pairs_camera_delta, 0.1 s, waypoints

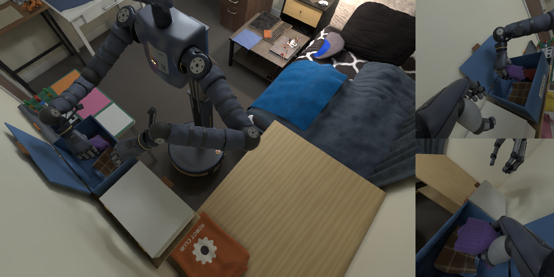R -508 57 985, 6 47 88, 72 59 -36, 19, tips 16 30 125, 21 64 126, 4 64 125, -13 59 122, -28 60 109. L -302 63 837, -26 47 84, 95 -4 31, 50, tips 15 -14 124, 21 -79 126, 4 -79 125, -12 -80 121, -27 -82 109. Base. Camera 1310, -3 -44 -90

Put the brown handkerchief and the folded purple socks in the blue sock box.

R: position x=+6 y=+27 z=+39 rotation rx=-0.1 ry=-0.1 rz=-0.1 grip=-3 thumb thumb_x=-1 thumb_y=+2 thumb_z=+0 index index_x=+0 index_y=-2 index_z=-1 middle middle_x=+0 middle_y=-1 middle_z=-2 ring ring_x=+0 ring_y=+1 ring_z=-1 little little_x=+0 little_y=+0 little_z=+0 | L: position x=+6 y=+1 z=+0 rotation rx=-0.2 ry=-1.8 rz=-1.0 grip=+1 thumb thumb_x=+0 thumb_y=+0 thumb_z=+0 index index_x=+0 index_y=+0 index_z=-1 middle middle_x=+0 middle_y=+0 middle_z=+0 ring ring_x=+0 ring_y=+0 ring_z=+0 little little_x=+0 little_y=+0 little_z=+0 | base forward=+1 left=+0 turn_left=+0.0
